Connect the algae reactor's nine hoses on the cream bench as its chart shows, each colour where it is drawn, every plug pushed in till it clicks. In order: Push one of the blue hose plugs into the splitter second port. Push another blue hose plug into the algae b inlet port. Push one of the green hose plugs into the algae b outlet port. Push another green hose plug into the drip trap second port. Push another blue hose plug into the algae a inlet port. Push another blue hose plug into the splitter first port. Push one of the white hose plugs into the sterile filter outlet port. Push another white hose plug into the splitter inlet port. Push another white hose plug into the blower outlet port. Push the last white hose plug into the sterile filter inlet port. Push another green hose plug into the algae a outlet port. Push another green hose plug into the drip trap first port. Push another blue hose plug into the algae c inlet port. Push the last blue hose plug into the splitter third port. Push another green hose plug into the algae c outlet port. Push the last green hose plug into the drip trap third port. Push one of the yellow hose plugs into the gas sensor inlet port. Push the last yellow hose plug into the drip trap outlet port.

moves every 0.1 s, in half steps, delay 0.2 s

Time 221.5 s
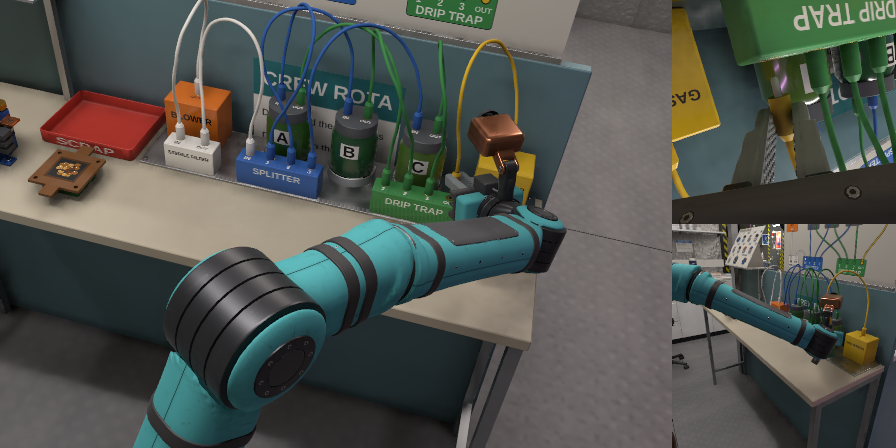C541 R561685501468525592405500467014

hold
hold
R499500498
R499506498503498500500
R499512498
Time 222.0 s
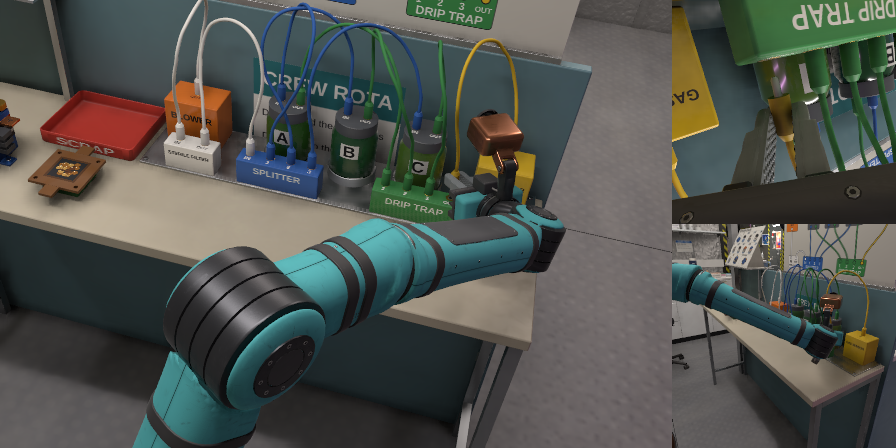C541 R561685501468525592405500467014

R497518500
R497518500
R497518500
R497518500
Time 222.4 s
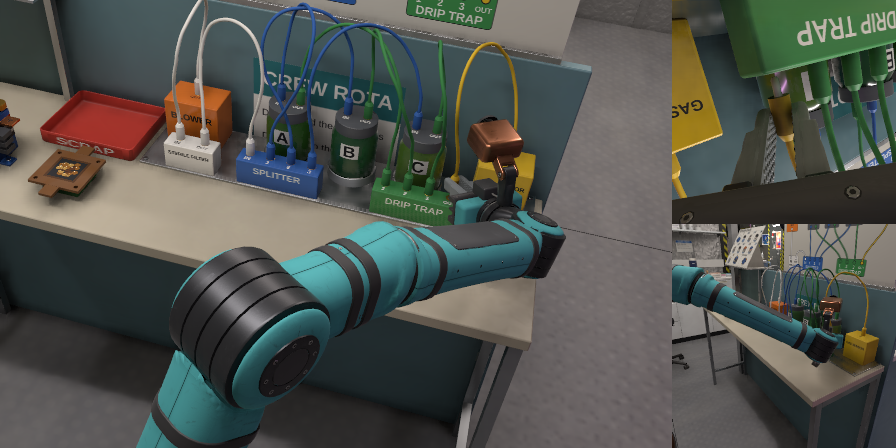C541 R561687501468524592406500467014

R497522500
R497520500
R497518500
R497516500
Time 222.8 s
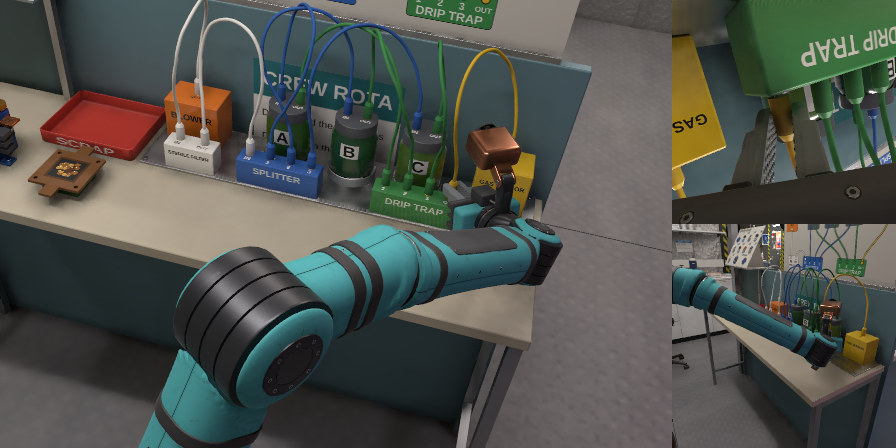C541 R561691501468522592406501467014

R497508500
R497502500
R497496500
hold
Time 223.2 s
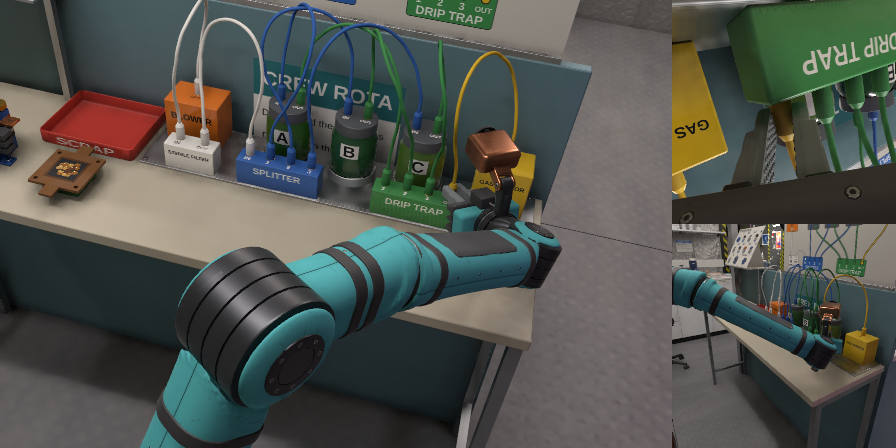C541 R561691501468522592406500467014

R497494500
hold
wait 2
R499494498502502499515
R499494498502502499506
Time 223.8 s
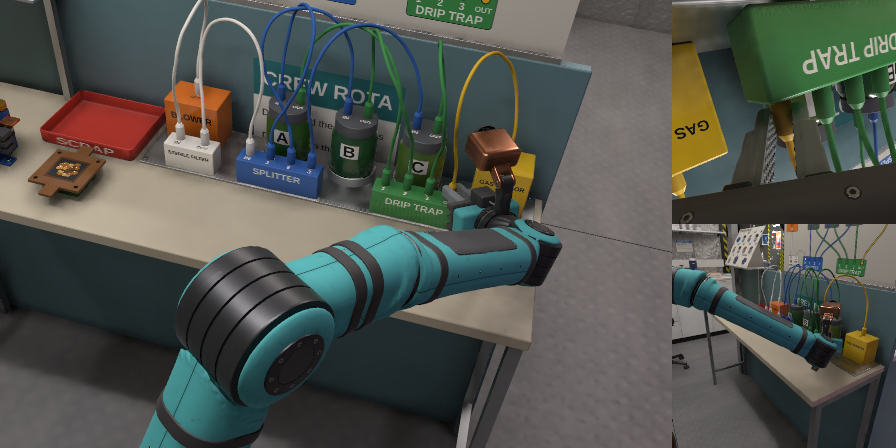C541 R561691501468524592406500467014

R497496500500500500500
R497498500
hold
R500494490
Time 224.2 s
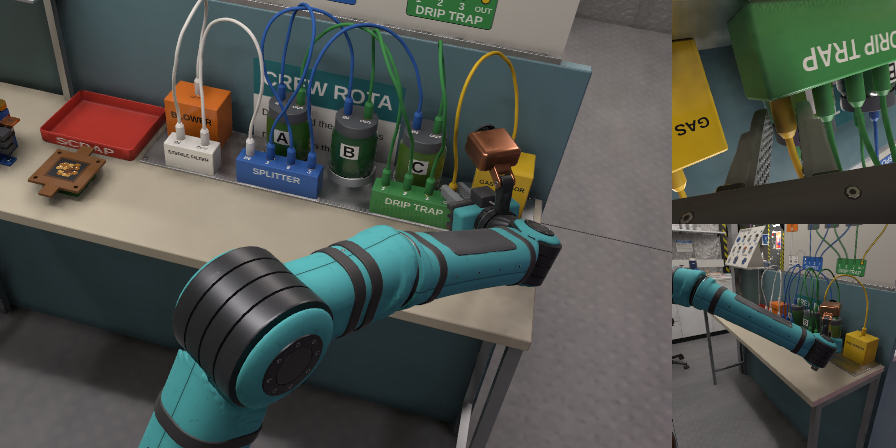C541 R561691501468523592406500467020

R503490481
R510484459
R517478440500500500507
R519470416
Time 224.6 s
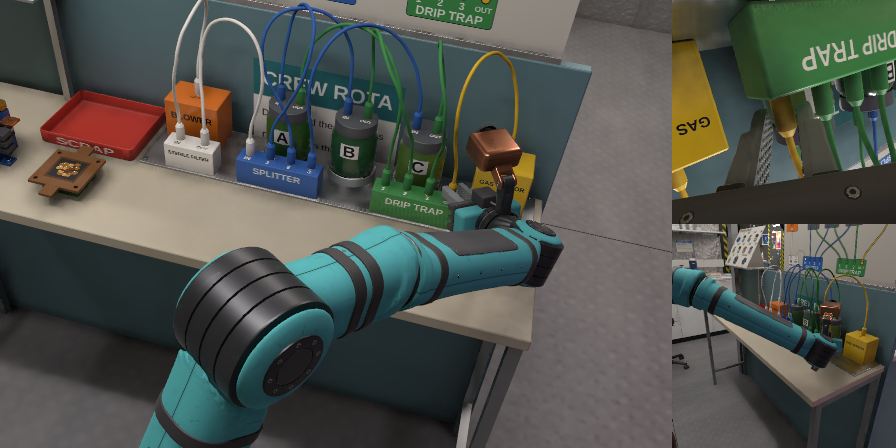C541 R561691500468524592406500467020

R515466399500500500520
R497462390
R477460387500500500508
R457458386
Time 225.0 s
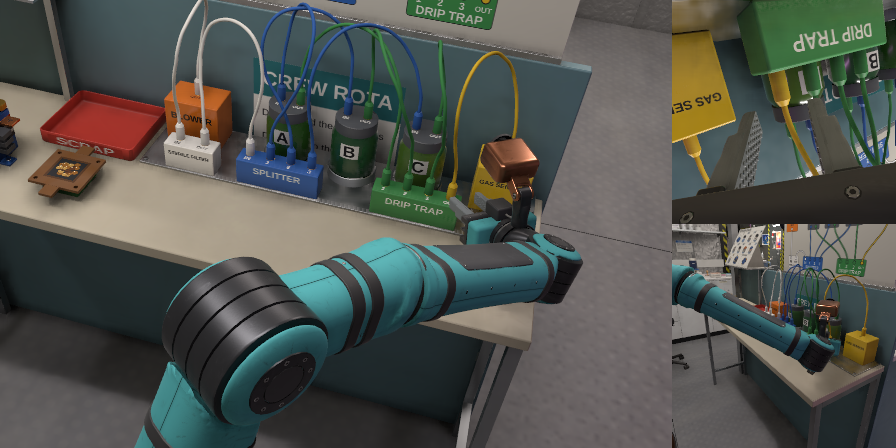C541 R565686487468523592406500467042

R446458387
R438458387
R435458389
R441462397
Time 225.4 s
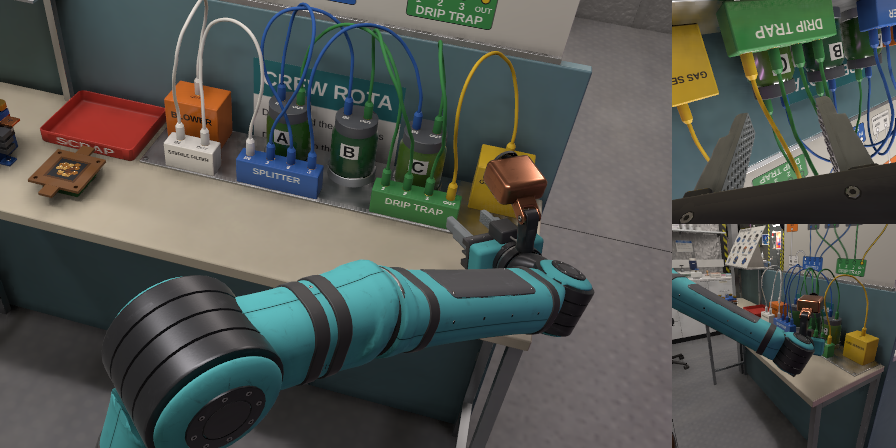C541 R558679465468523592405500467050

R447466410
R460474433
R471482455
R484490477
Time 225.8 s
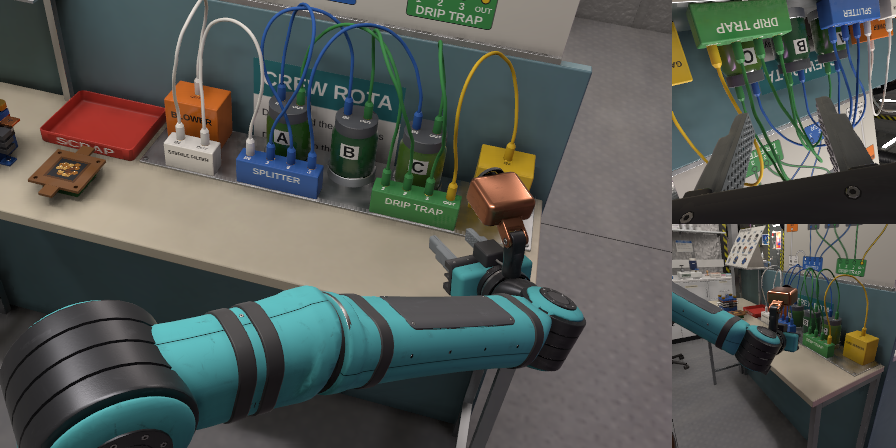C541 R549673447468523592405500467050

hold
hold
hold
hold
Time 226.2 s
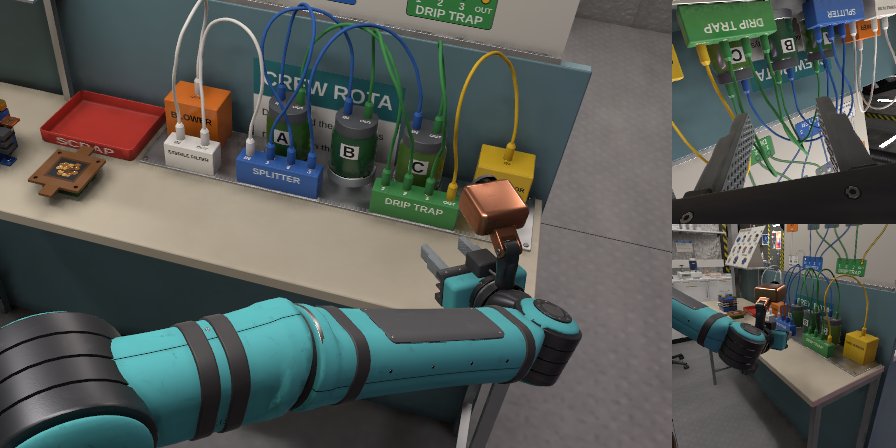C541 R546671443468523592406500467050

hold
hold
hold
hold
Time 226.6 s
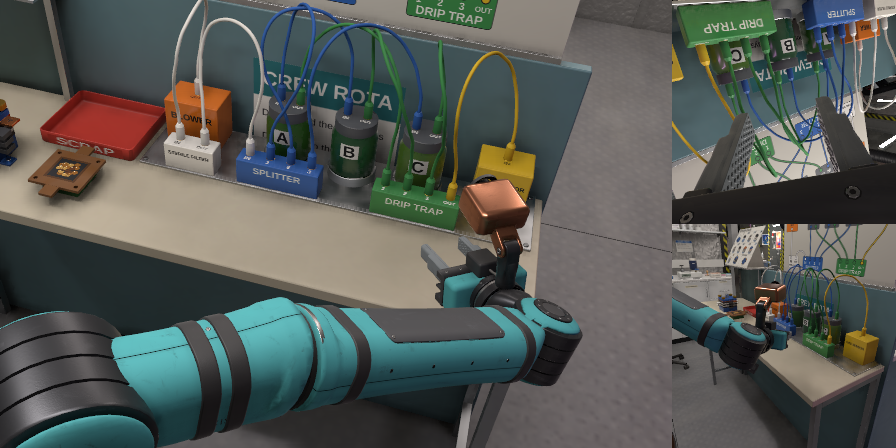C541 R546671443468523592406500467050

hold
hold
hold
hold
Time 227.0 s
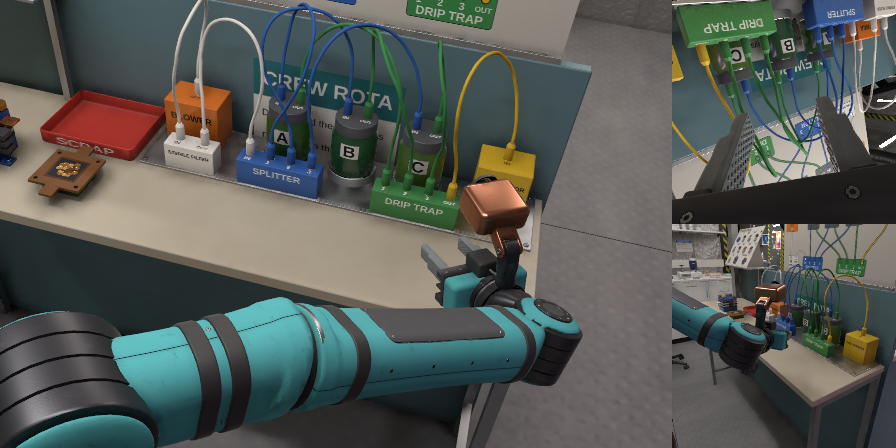C541 R546671443468523592406500467050

done
